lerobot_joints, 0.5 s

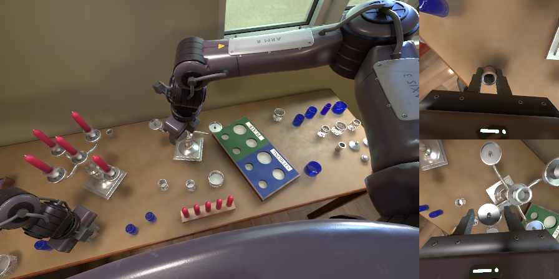R joints 97 24 -104 100 -65 -4 -59, 495 -9 993, 19 18 -97, 70 -71 0, 59. L joints 78 74 -123 114 -49 -20 -4, 309 330 805, 0 0 -100, 78 -62 0, 25. Torso joints 798. Base. Camera 125 -15 1497, 54 -13 -83, -23 -97 0
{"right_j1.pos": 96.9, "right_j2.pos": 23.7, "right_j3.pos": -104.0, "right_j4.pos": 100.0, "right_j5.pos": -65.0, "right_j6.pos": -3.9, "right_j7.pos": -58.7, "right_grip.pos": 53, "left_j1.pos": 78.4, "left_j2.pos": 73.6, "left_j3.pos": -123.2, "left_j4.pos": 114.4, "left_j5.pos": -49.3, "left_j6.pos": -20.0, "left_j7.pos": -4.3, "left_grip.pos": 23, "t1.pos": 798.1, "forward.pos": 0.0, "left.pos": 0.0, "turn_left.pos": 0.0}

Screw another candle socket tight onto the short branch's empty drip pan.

{"right_j1.pos": 100.4, "right_j2.pos": 31.9, "right_j3.pos": -102.2, "right_j4.pos": 105.8, "right_j5.pos": -69.0, "right_j6.pos": -0.7, "right_j7.pos": -59.4, "right_grip.pos": 40, "left_j1.pos": 82.5, "left_j2.pos": 76.3, "left_j3.pos": -118.6, "left_j4.pos": 123.7, "left_j5.pos": -59.7, "left_j6.pos": -20.8, "left_j7.pos": 11.9, "left_grip.pos": 14, "t1.pos": 798.2, "forward.pos": 0.0, "left.pos": -0.1, "turn_left.pos": 0.0}
